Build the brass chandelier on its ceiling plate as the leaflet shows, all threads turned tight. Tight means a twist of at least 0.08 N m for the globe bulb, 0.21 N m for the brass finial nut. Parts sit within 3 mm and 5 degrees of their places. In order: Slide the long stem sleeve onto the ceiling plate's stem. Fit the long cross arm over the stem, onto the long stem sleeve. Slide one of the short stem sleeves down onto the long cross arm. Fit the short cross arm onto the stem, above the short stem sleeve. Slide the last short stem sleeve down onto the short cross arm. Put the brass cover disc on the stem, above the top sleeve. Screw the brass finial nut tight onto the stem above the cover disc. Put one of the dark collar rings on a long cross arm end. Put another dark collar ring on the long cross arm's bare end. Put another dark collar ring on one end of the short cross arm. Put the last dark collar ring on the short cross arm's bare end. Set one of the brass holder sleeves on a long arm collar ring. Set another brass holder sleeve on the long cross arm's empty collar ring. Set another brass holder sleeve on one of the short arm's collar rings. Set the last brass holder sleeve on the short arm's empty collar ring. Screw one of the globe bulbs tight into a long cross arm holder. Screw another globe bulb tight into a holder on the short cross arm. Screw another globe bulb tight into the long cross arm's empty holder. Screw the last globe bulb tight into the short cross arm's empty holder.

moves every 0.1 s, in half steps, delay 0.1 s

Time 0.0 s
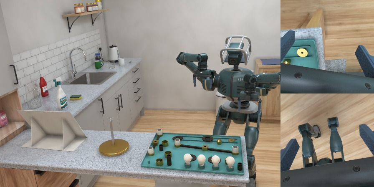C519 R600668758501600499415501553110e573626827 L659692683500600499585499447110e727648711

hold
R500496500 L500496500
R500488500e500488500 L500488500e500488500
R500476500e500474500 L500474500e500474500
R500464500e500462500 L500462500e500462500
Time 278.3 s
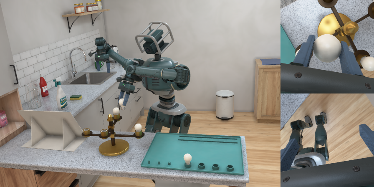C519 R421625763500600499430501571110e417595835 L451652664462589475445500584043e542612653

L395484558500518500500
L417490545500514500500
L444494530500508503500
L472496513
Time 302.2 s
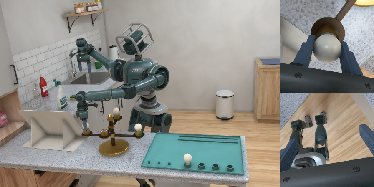C519 R385625773500600499430501571110e381595844 L393696676499600499516499401049e468638676

hold
L500500500500478500500
L500500500500432500500
L502500499500394500500
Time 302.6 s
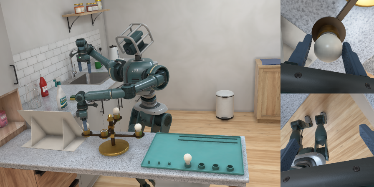C519 R385625773500600499430501571110e381595844 L393696676500600500528500404053e468638676

L500500500502380499500
L500500500502380499500
L500500500502380499500
L500500500500380497500
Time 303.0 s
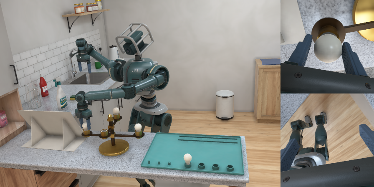C519 R385625773500600499430501571110e381595844 L393696676500600500591500458053e468638676

L500500500500378497500
L500500500500378500500
L500500500500380500500
L500500500500380500500
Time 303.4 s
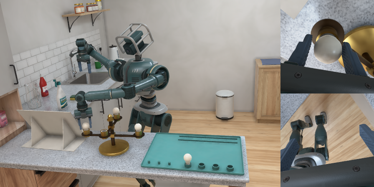C519 R385625773500600499430501571110e381595844 L393696676500600500590501544053e468638676

L500500500502380499500
L500500500500378497500
L500500500500378497500
L500500500500378500500
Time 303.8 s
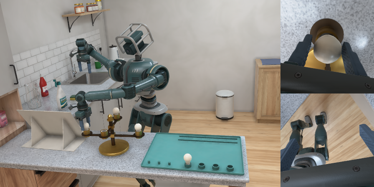C519 R385625772500600499430501571110e381595844 L393696676500600500524500597053e468638676

L500500500500380500500
L500500500502380499500
L500500500500380497500e497492503
L500500500500378497500
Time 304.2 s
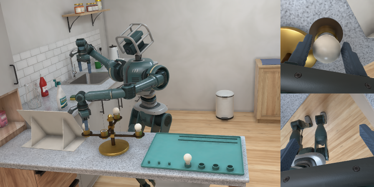C519 R385625773500600499430501571110e381595844 L393696676500600500441500581053e468638676

L500498500499378498500
L500500500500380500500
L500500500500380500500
L500500500502400499487
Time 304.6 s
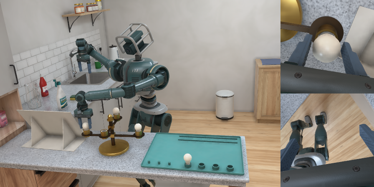C519 R385625773500600499430501571110e381595844 L393696676500600500400500506053e468637676

L500500500502446499500
hold
hold
L497500500498522501500
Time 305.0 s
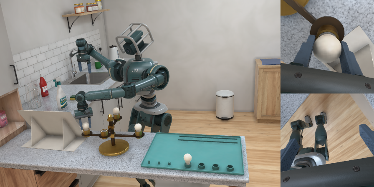C519 R385625773500600499430501571110e381595844 L393696676500600500404500471043e468637676

L497500500498566501496
L497500500500600503500
L497500500500614503500
L497500500500616503500
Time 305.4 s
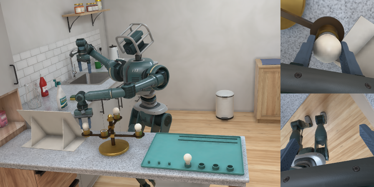C519 R385625773500600499430501571110e381595844 L393696676500600500402500521043e468637676

L497500500500616503500
L497500500500616503500
L497500500501614504500
L497500500503614503500
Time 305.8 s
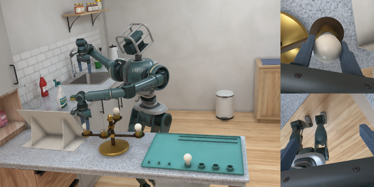C519 R385625773500600499430501571110e381595844 L393696676501600499450501587043e468638676

L497500500501616502500
L497500500501616502500
L497500500503616503500
L498500501503614503500
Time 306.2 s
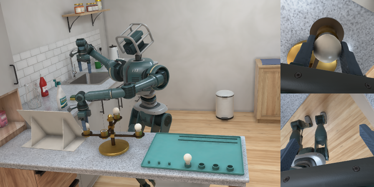C519 R385625773500600499430501571110e381595844 L393696676500600499530501595043e468638676

L498500501501614502500
L498500501501616502500
L498500501501616502500
L498500501500616503500
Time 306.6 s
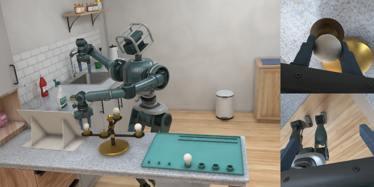C519 R385625772500600499430501571110e381595844 L393696676500600500591500542043e468638676

L497500500500614503500
L497500500500602503500
L498500501500580503500
L498500501500564503500
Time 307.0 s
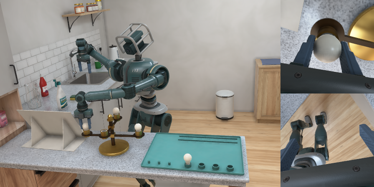C519 R385625773500600499430501571110e381595844 L393696676500600500594500467043e468638676

L498500501500556503500
L498500501500554503500
L498500501501554502500
L498500501501554502500
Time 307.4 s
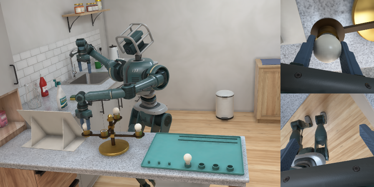C519 R385625772500600499430501571110e381595844 L393696676500600499574499432043e468638676

L498500501501554502500
L498500501501544502500
L498500501501526502500
hold
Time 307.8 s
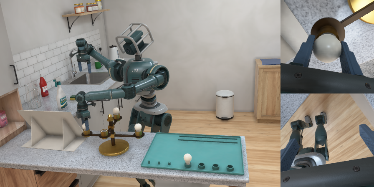C519 R385625772500600499430501571110e381595844 L393696676500600500548500412044e468638676

hold
L498500501500502500515
hold
hold
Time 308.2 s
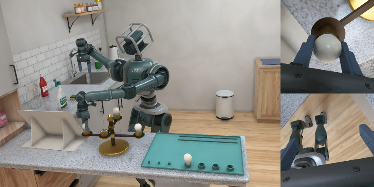C519 R385625773500600499430501571110e381595844 L393696676499600500546500411051e468639676

hold
L502496499
L502474499
L503444497500498500500
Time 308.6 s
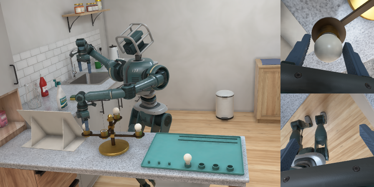C519 R385625773500600499430501571110e381595844 L393696676500600500546500411058e468638676

L519422476500484500500
L543414452500464500500
L571426429502444499500
L589446419502432499504
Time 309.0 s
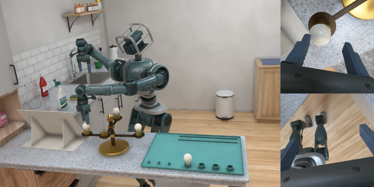C519 R385625773500600499430501571110e381595844 L399680670499600500561500421058e476630670

L602472416502420499500
L609488418500412497500
L611500421500406497500
L611506424500400500500e607498469
